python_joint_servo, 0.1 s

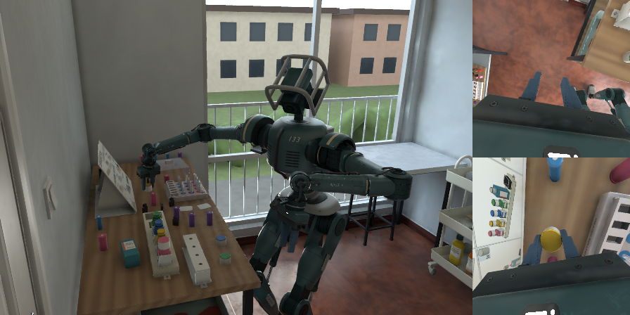R joints 45 78 -54 65 -106 76 79, 389 -671 65, -1 -21 -98, -100 4 1, 36. L joints 95 71 -93 117 80 -83 27, 445 324 197, 26 5 -97, -32 -94 -13, 40. Torso joints 367. Base. Camera 1285 1023 853, -63 -71 -32, -75 66 1
right.servo_j([0.778, 1.358, -0.950, 1.127, -1.855, 1.322, 1.386])
right.gripper.move(0.036)
left.servo_j([1.660, 1.240, -1.620, 2.043, 1.391, -1.445, 0.475])
left.gripper.move(0.040)
torso.move(0.367)
base.move(0.000, 0.000, 0.000)

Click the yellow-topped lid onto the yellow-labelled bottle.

right.servo_j([0.842, 1.380, -0.921, 1.270, -1.847, 1.435, 1.279])
right.gripper.move(0.024)
